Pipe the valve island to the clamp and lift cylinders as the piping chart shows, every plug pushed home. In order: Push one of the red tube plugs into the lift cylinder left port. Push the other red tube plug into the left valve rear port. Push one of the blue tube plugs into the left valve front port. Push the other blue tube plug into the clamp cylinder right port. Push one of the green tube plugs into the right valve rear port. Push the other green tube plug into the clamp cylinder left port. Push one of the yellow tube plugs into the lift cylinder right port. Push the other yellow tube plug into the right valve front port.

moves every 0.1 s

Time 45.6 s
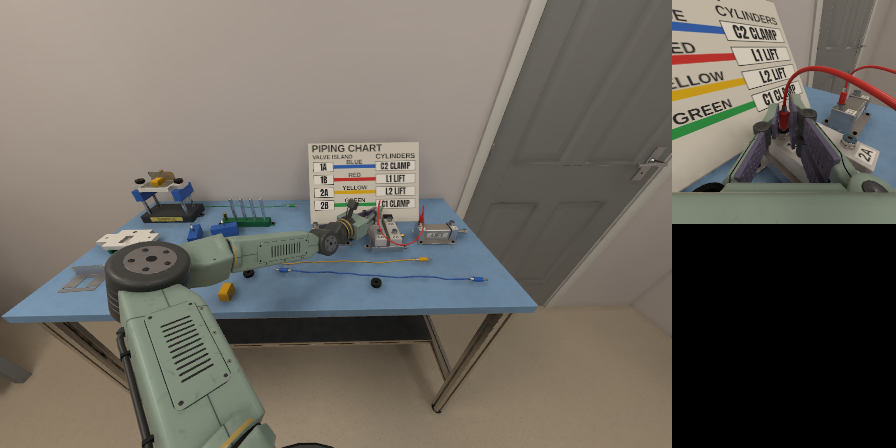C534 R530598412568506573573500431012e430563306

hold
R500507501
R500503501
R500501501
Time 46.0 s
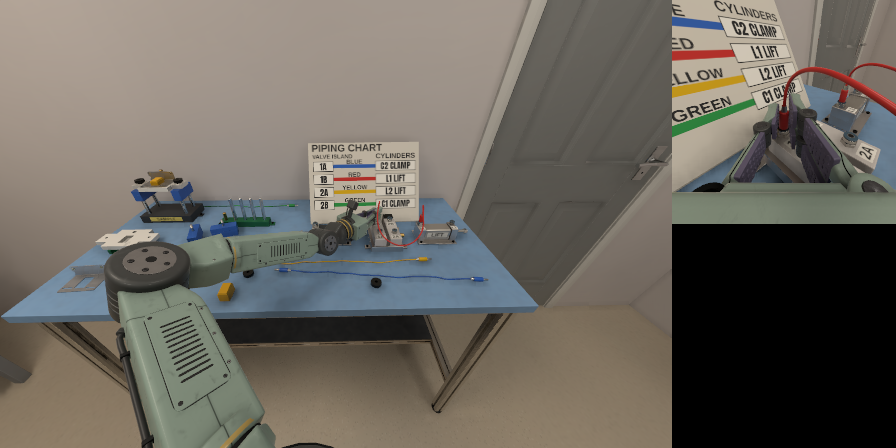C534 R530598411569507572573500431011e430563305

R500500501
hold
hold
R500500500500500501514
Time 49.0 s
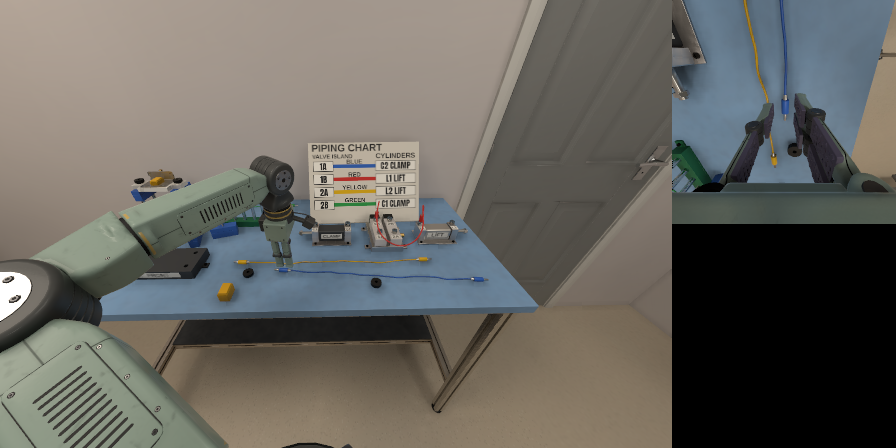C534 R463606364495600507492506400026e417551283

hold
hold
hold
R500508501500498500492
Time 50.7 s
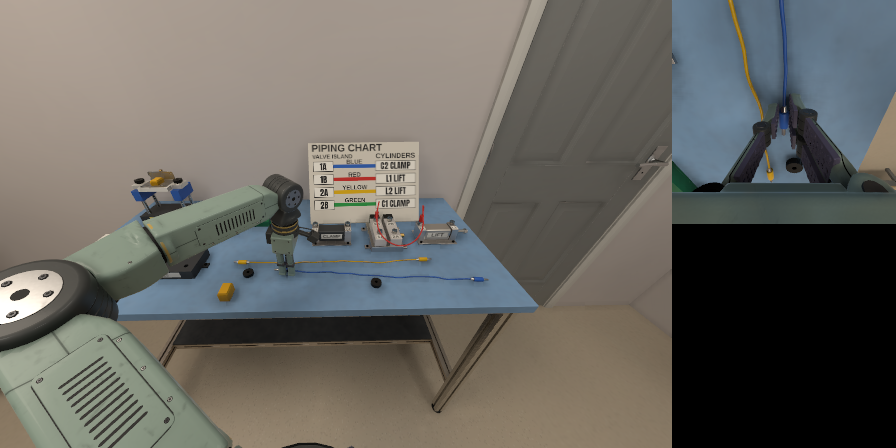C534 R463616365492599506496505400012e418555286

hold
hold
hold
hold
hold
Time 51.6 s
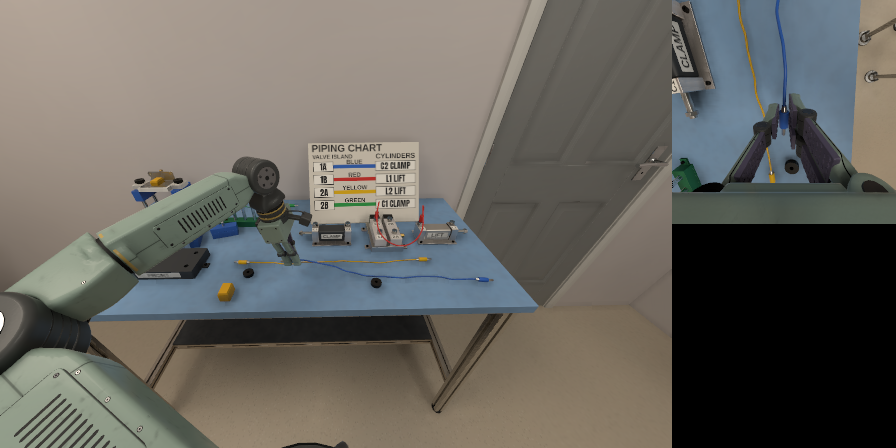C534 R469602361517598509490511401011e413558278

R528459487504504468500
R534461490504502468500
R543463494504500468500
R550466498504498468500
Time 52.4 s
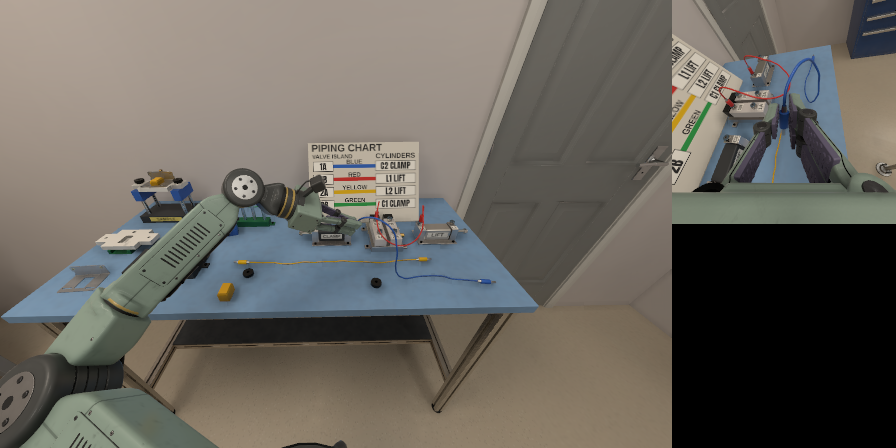C534 R506573359583548526516525404011e409585277

R540482528501483472500
R527488536500481475500e503510505
R511495545498479478500
R501502549496478481500
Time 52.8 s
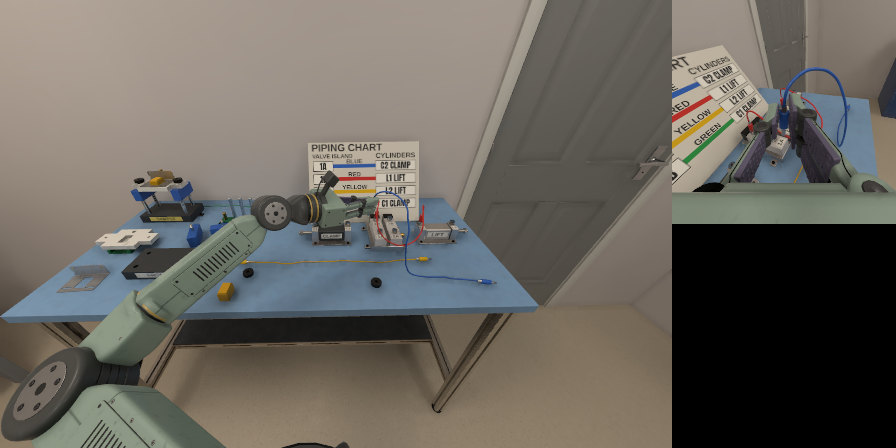C534 R518568377584516552551511415011e411589280

R499510542496480485500
R503518529496485490500
R511529515498491495500
R519538507499497498500
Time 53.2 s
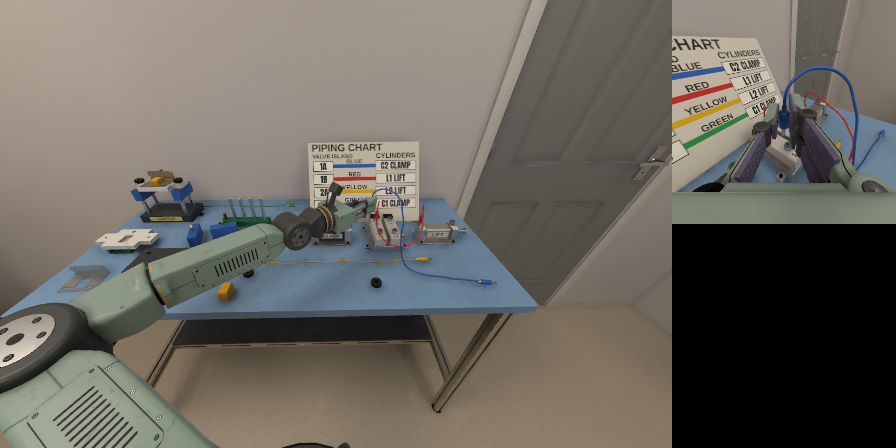C534 R521577387575508566566500425011e412568281

R526543512
R529542520
R520527516500499501500
R507510506
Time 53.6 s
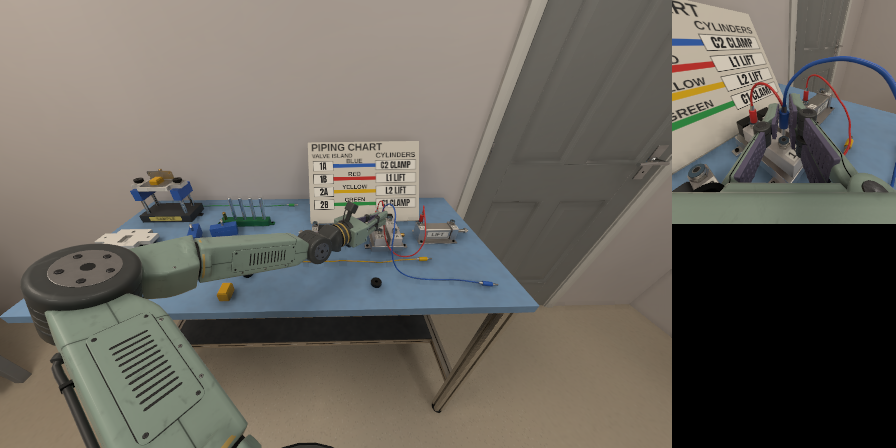C534 R530591393575508566566500425011e423555294

R500500500
hold
hold
hold
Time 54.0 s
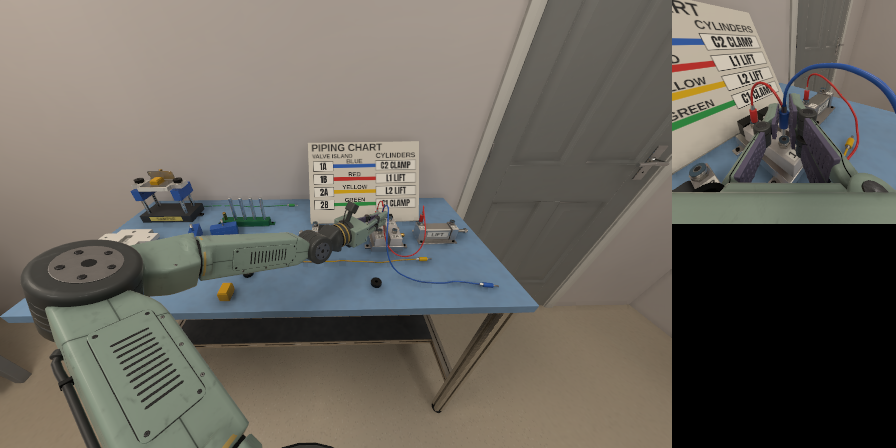C534 R530591393575509566566500425011e423554294

hold
hold
hold
hold
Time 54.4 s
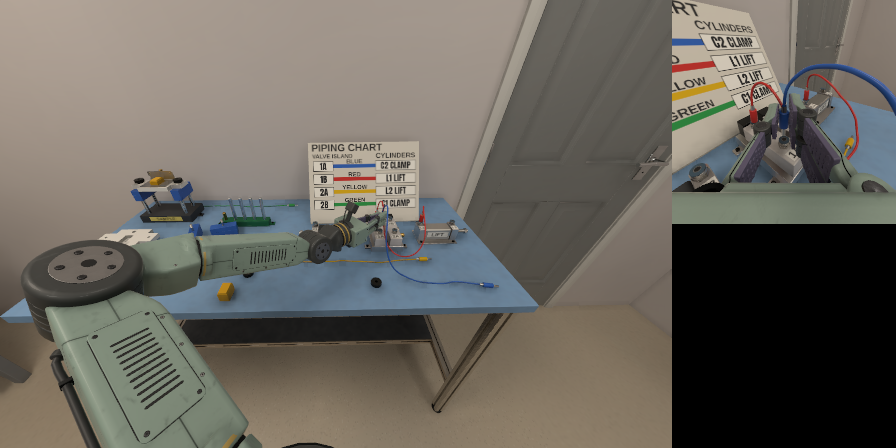C534 R530591393575509566566500425011e423554294

hold
R501504500
R502507500
R501508500
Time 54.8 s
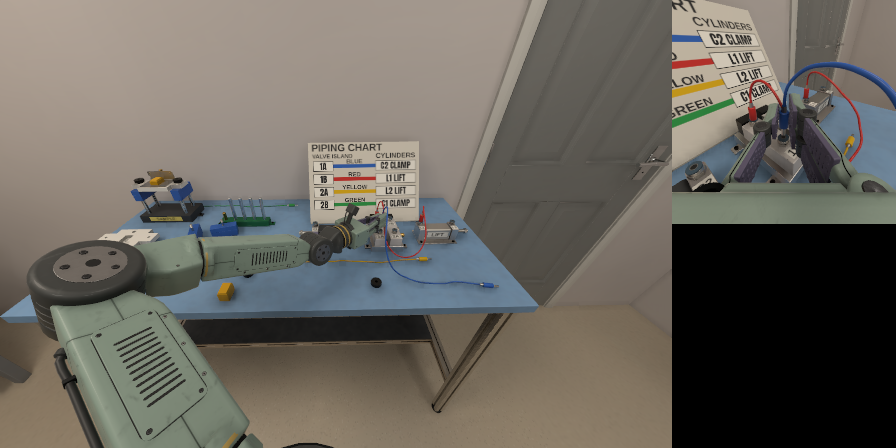C534 R531593393575509566566500425011e424555295

R500506500
R500506500
R501507500
hold
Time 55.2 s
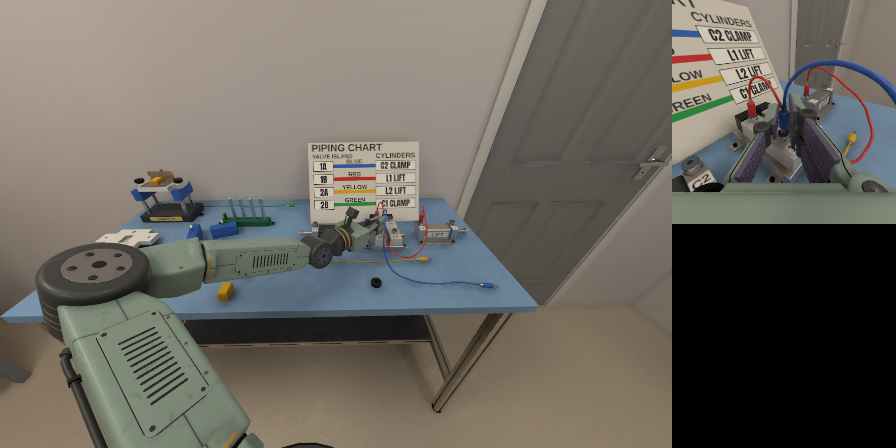C534 R531595393575508566566501425011e424556296

R500503500
hold
hold
R500506500
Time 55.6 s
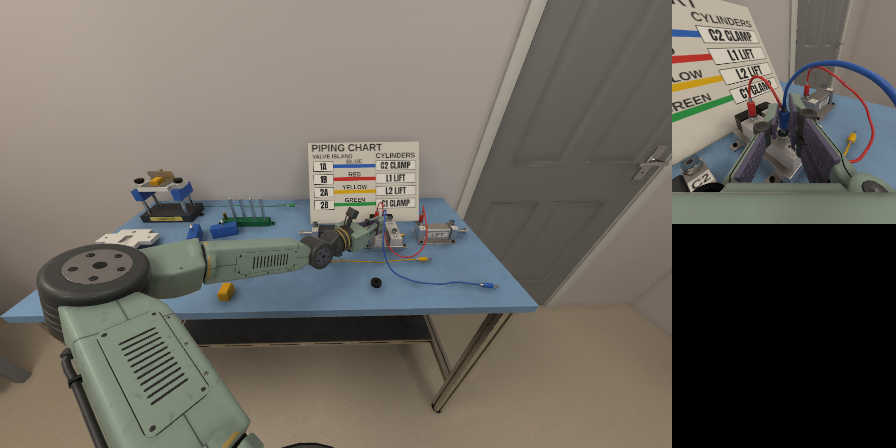C534 R531595393575508566566500425011e424557296

R500510500
R500513500
R500514500
R500514501
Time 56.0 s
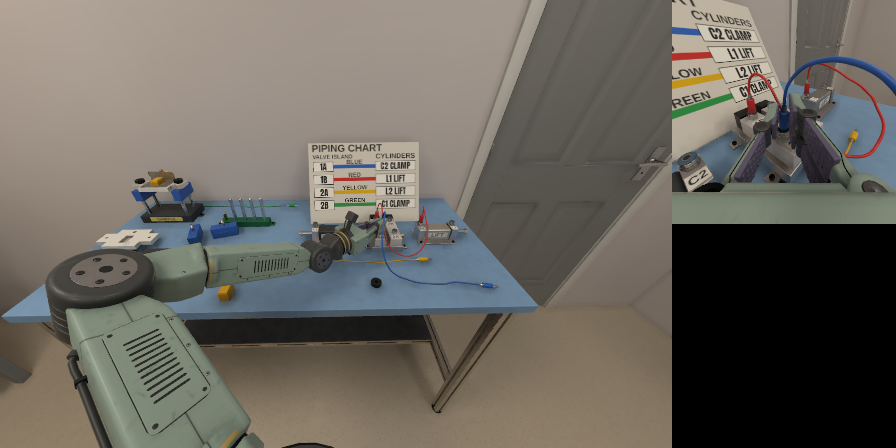C534 R531598394574506566567501425011e423559297

hold
R500506500
R500503500e503491500
R500501500
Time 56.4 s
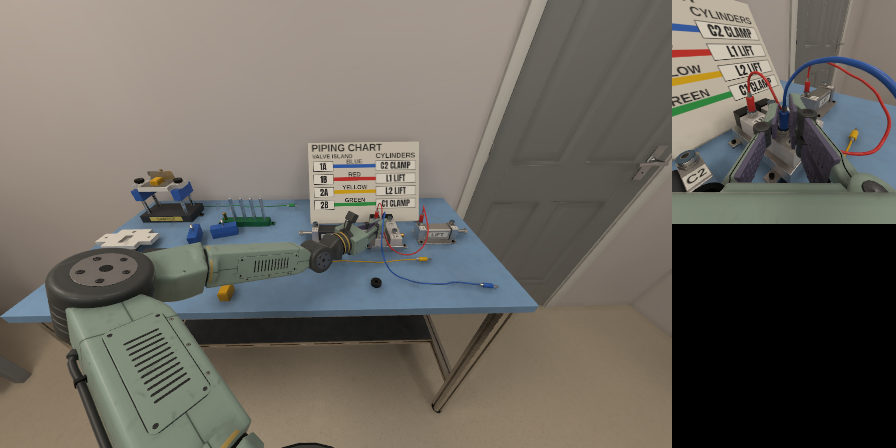C534 R531598393575507566566500425011e423559296

R500499500
hold
R500499500
hold
hold
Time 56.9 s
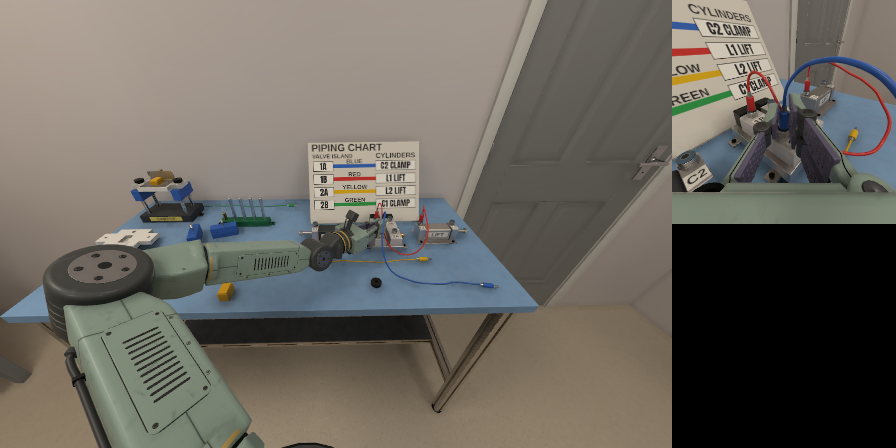C534 R531598393575509566566500425011e424557296

R500499500500500500514
hold
hold
hold
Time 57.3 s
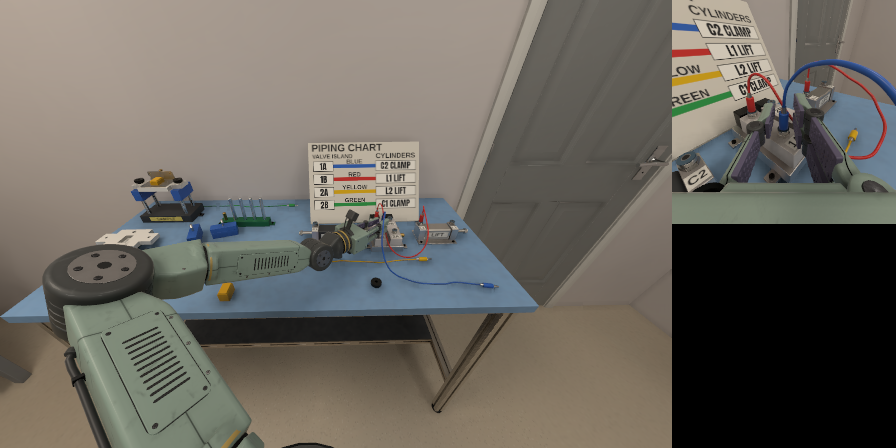C534 R531597393575509566566500425023e424557296

hold
hold
hold
hold
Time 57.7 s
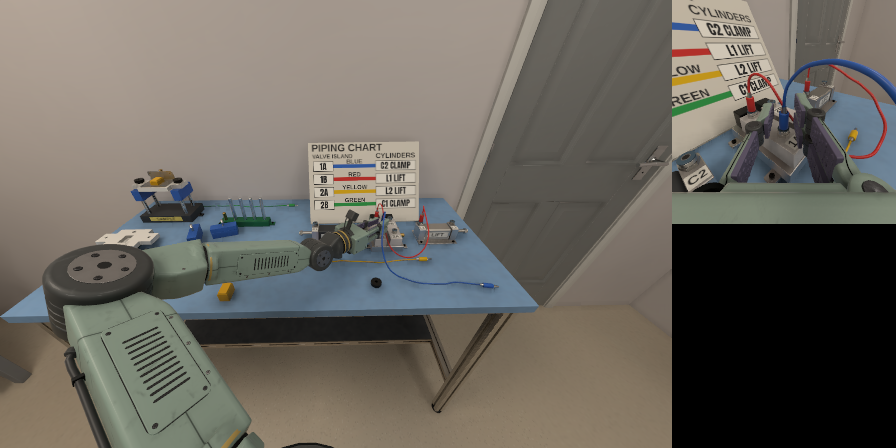C534 R531597393575509566566500425026e424557296

R480494482499499497500
R460487466498498493500e465511450
R453478462497495485500e463517441
R461474468495493477500e471520448
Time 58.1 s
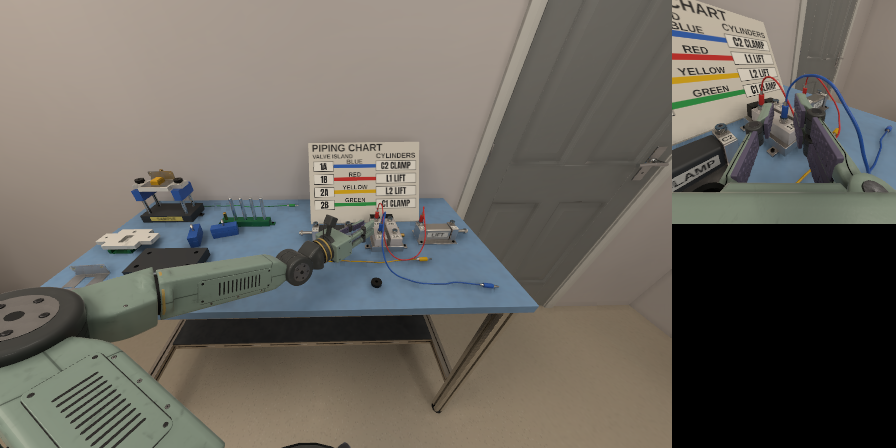C534 R516591381571500570569487429026e414560281

R473473478492490472500
R484473489491489471500
R492475496489488470500
R498478501488488472500
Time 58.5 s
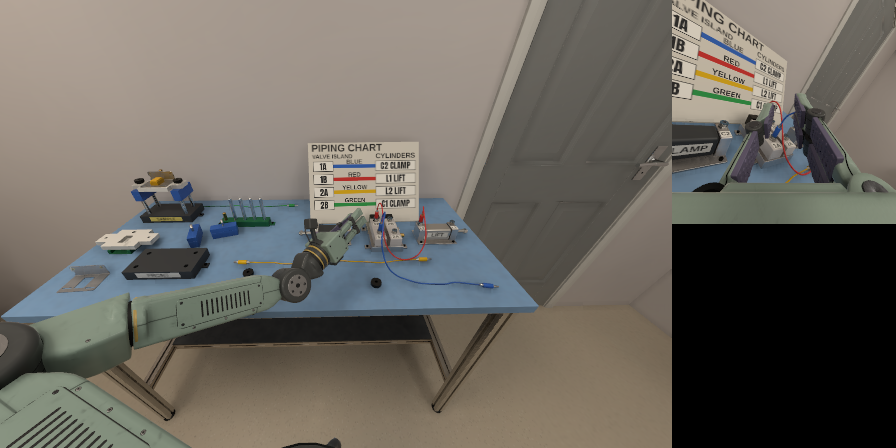C534 R510580377555484582566449445026e409563271

R504481504487487474500e510484519
R509483506487488477500e515479525
R514486508486488480500e519479530
R519487510485488481500e523482535
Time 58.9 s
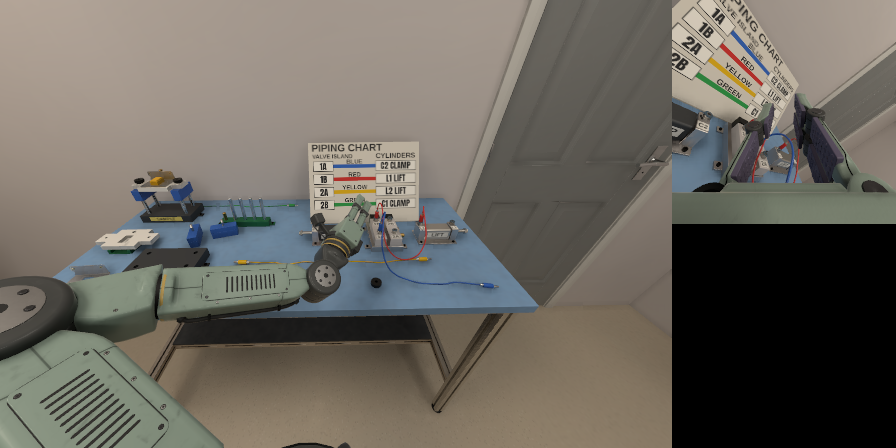C534 R514573380535487593552421469026e415556280

R526489511484489483500e525494541
R530491513484490484500e529499544
R537493517482490485500e539493548
R545494519481490486500e548499554
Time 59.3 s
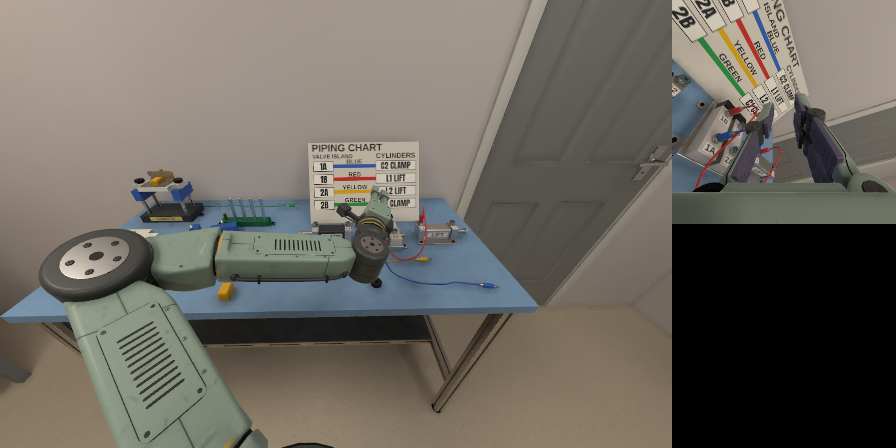C534 R525570385521501598537407493026e427553299

R553496520479490487500e558507557
R558499520476490487500e564503552
R561502515473491488500
R562504508472491489500
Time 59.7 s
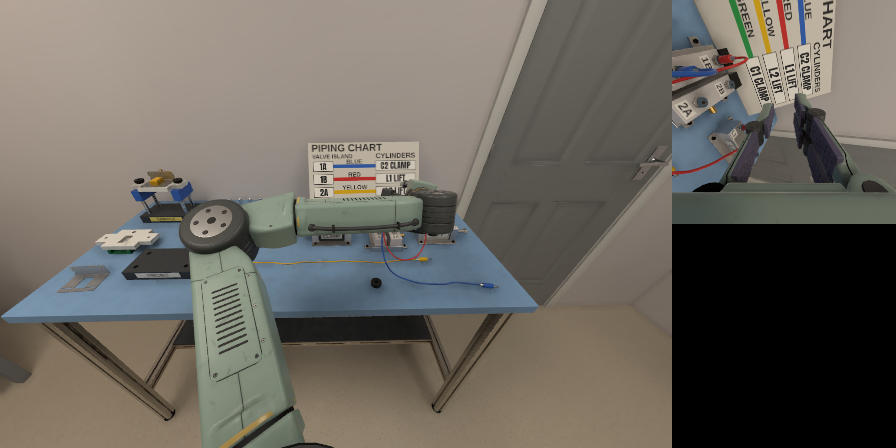C534 R551570394509536593515407535026e453554320

R559511496470492491500
R555518484468494493500
R550524470467497494500e555503513
R543529461468499496500e545504508
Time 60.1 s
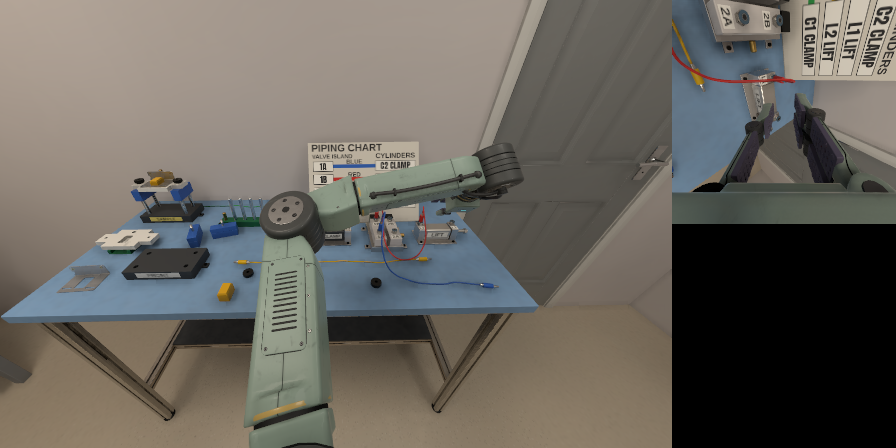C534 R574578385508574567503432574026e480555329

R538532455469500498500e540507506
R536534453468502499500e537512505
R534536451468504501500
R532539452469505502500
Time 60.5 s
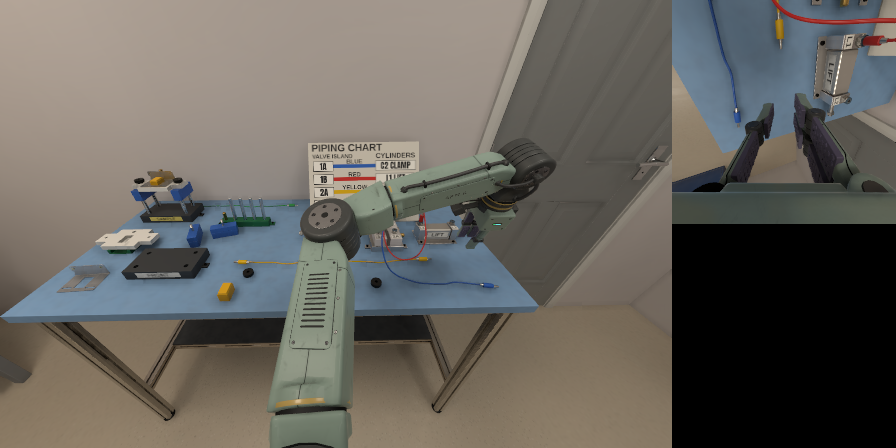C534 R587591368510594533505466594026e496559332

R529543454472507502500
R523542462477507502500
R513528476485504501500
R505510492e504505500
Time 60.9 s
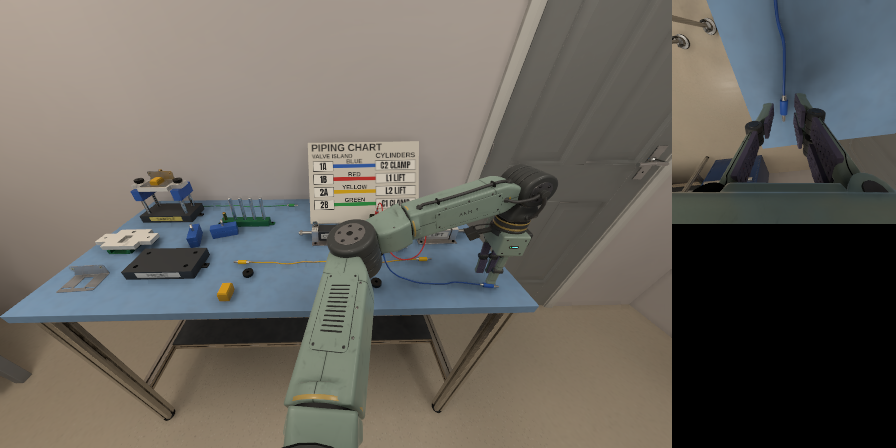C534 R597607352508600499513500599026e507571333

R500501499499500500500
hold
R500501501500500500492
R500506501
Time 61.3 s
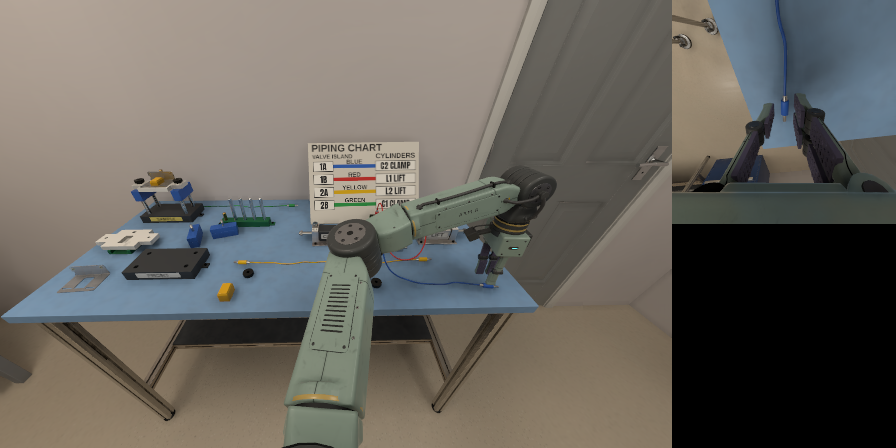C534 R597607352508600499513500599022e507571333

R500513501
R500517501500501500500
R500517501
R500513500
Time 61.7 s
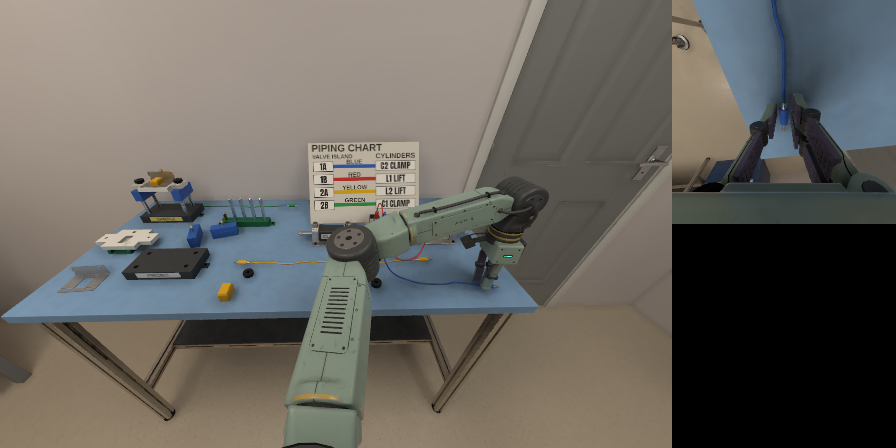C534 R597613352508600499514500599017e507575333

R500510500
hold
hold
R500501500500500500482
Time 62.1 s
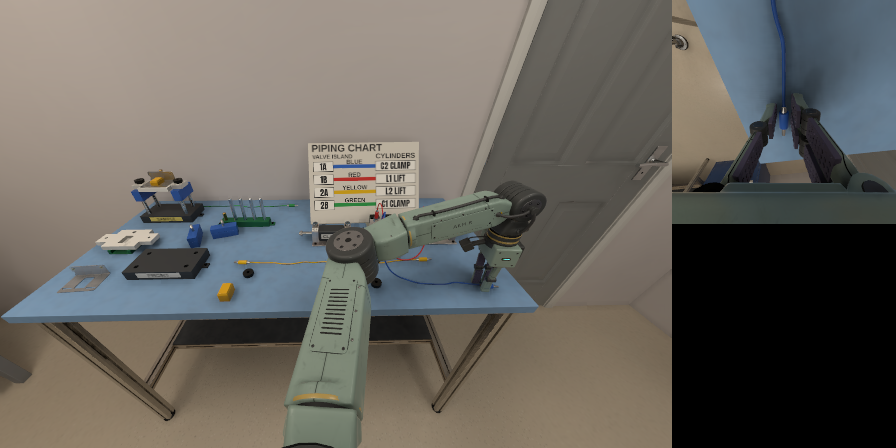C534 R597616352508600499514500599017e507576333

hold
hold
hold
hold
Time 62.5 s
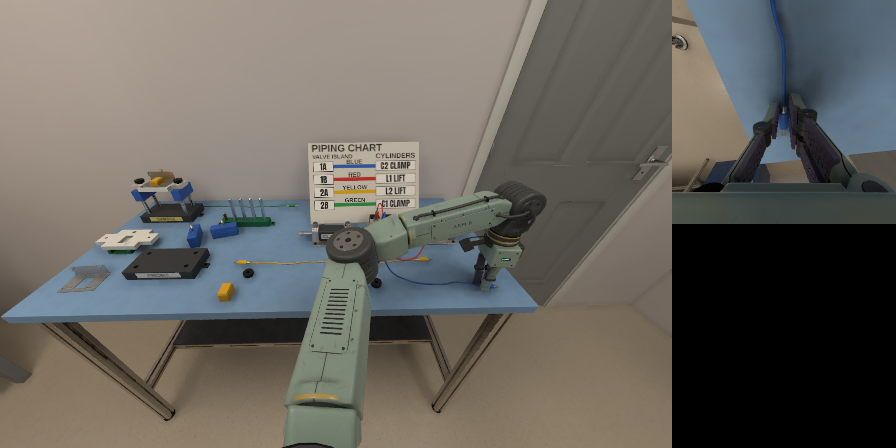C534 R597616352508600499514500599012e507576333

hold
hold
hold
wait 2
R497471500501500499500e498483499
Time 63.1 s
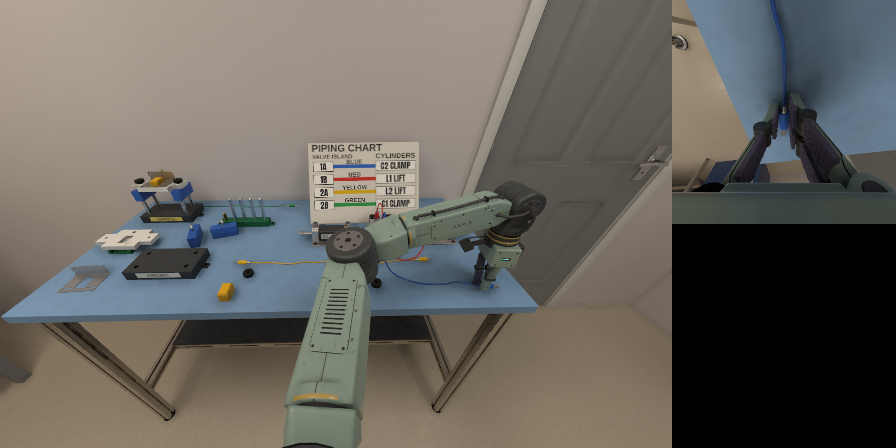C534 R597615352508600499514500599011e506576333

R492442501504502498500e495469498
R483432502509507496500e481466498
R475445503514513494500e466475499
R469460504518519494500e455483499
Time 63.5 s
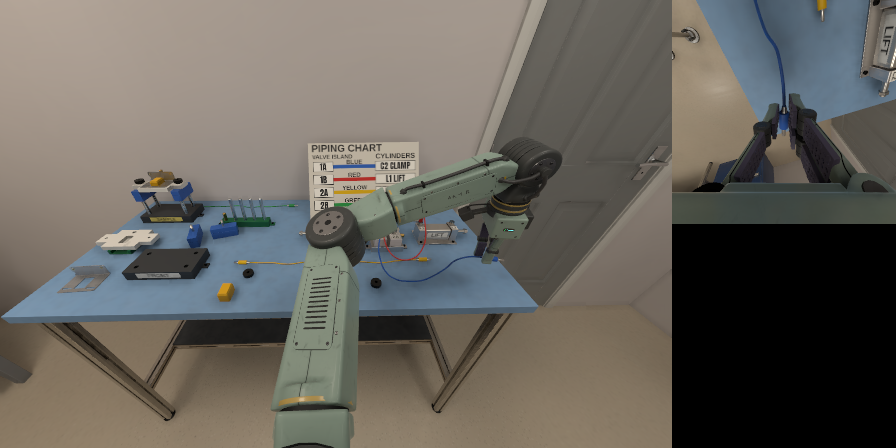C534 R589590353516598513526483595011e498564333

R468474503520523497500e454492498
R468481503522527500500e454495496
R468485502522528503500e455497494
R470486501522527505500e458496492
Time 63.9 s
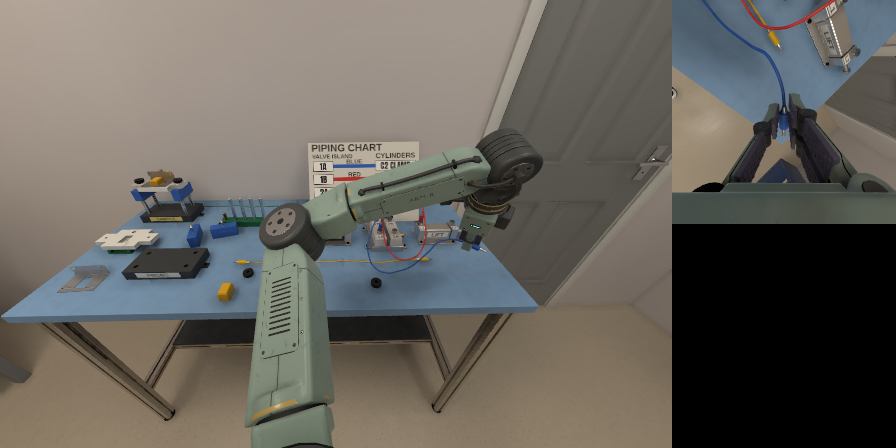C534 R575582354525590536559456568011e479561331

R473487501520525507500
R474487501520524509500
R472487500522524510500
R471486500522523511500
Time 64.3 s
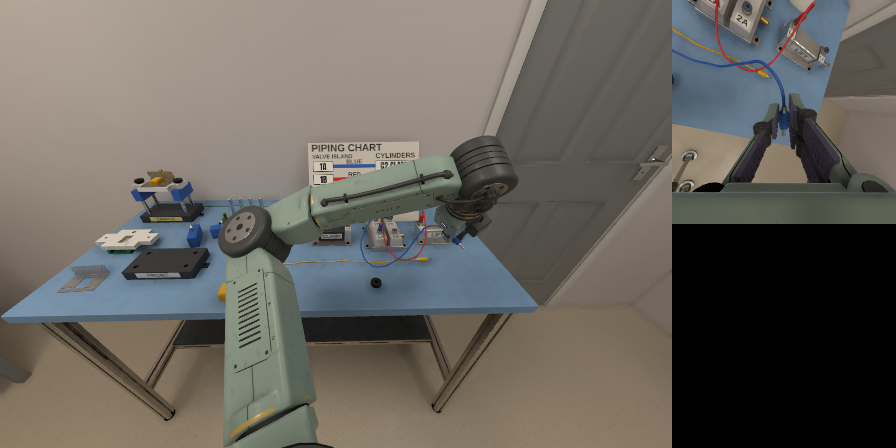C534 R565577354529581551581451533011e463560327

R469486500523521512500
R465486502524519513500
R460486504526518513500e452503473
R452485509528515512500e443512465
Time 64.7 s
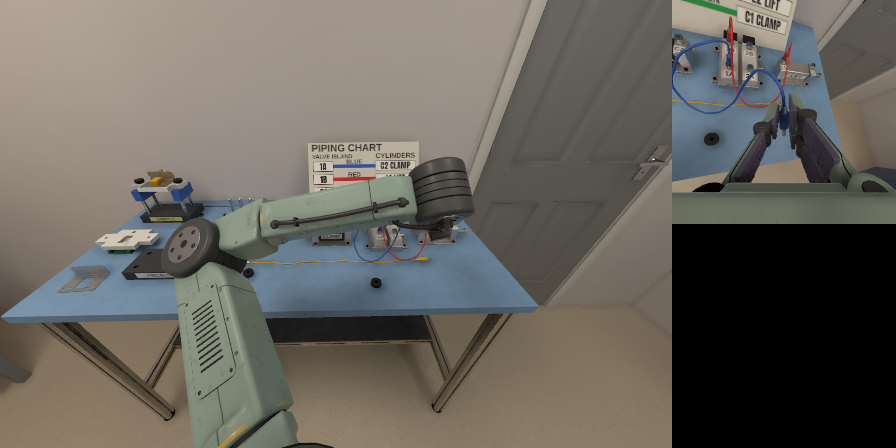C534 R551571355533566568592463492011e446561318

R446486514529512511500e437523457
R442490520529511511500
R442494524528511512500
R446498527526511514500
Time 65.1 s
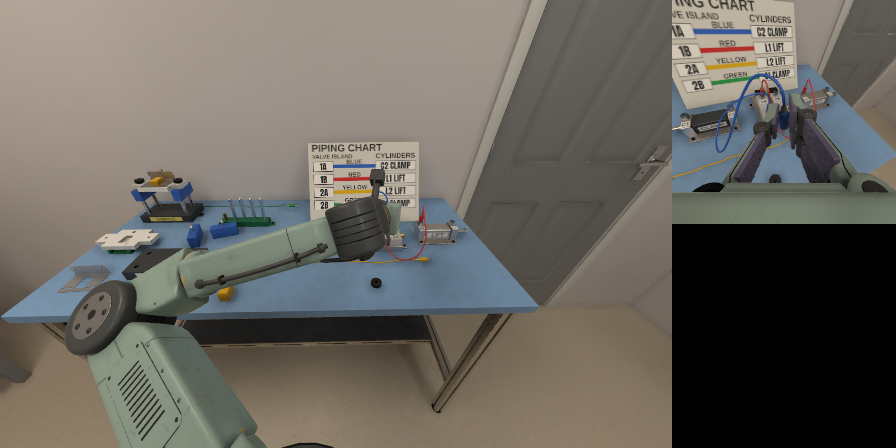C534 R524566363538537585592492462011e421574298

R449501529525510516500
R452505532524509515500
R454508534522509512500
R458511537518509504500e488531461
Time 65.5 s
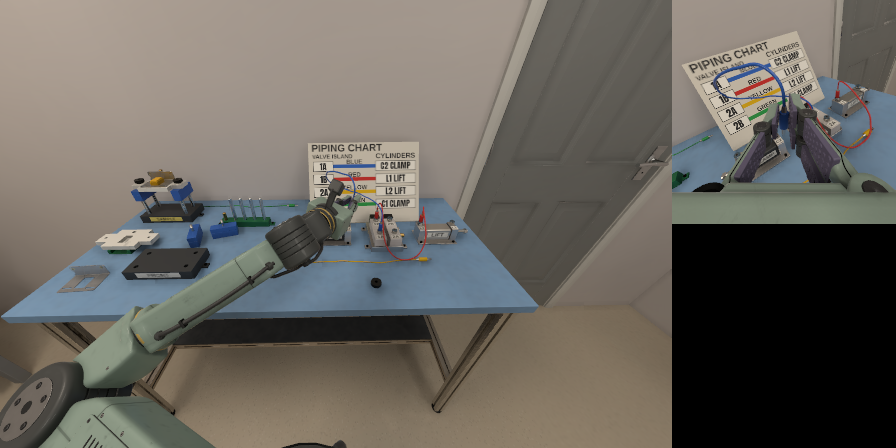C534 R507568375543518588586521454011e410591276

R464513537514510496500e491511469
R476516532507510490500e493486482
R486517527501511487500e495467494
R496516521497511488500e498456505
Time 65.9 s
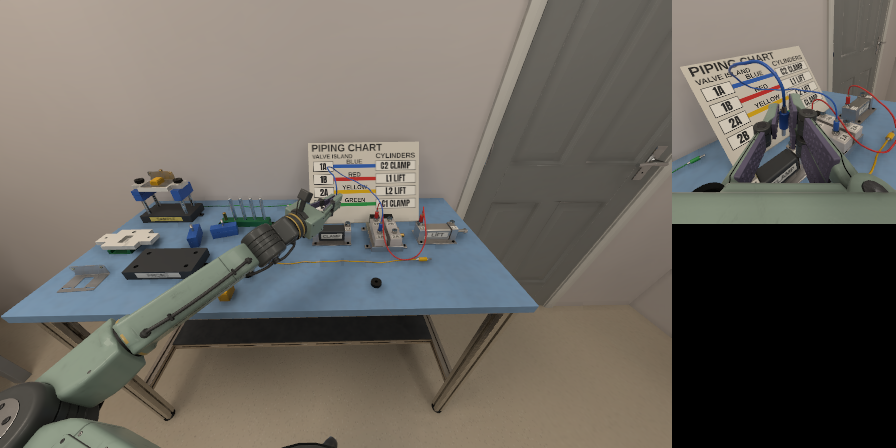C534 R495575390559501581580516442011e407588268

R502516518494511491500e503448512
R507517516492511494500e511441521
R511521519491511497500e518442529
R519528527492509500500e524458540
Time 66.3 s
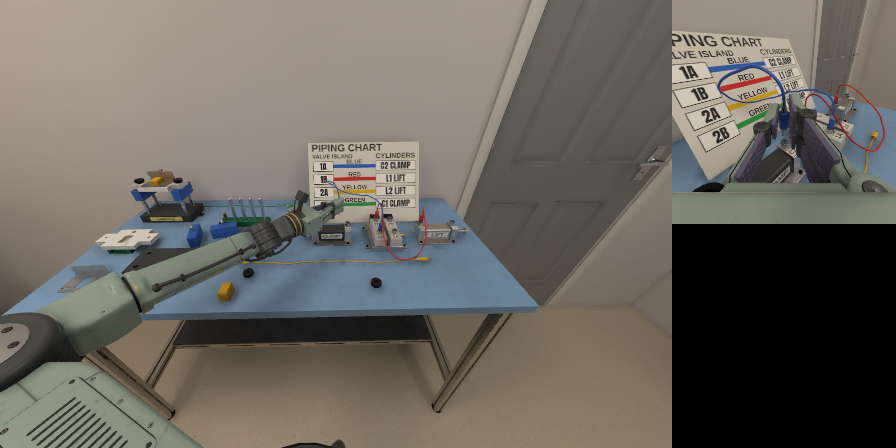C534 R499583398571504570570503429011e410565275

R526536531493508502500e528478548
R520526521495504501500e520493534
R508510508498501501500e507497511
R500500500
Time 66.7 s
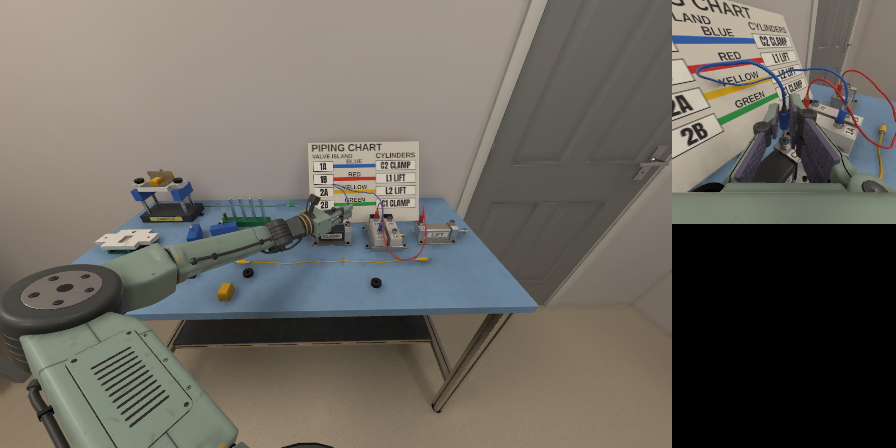C534 R505592405575509566566500425011e418559289

hold
hold
hold
hold
R501503500
